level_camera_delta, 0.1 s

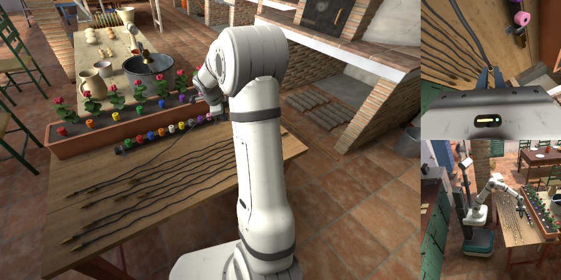R 61 522 659, 35 90 24, -2 -26 97, 13. Base. Camera 1446, 0 71 70, 100 0 0

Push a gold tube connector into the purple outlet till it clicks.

R487481509503513523487 B500500500
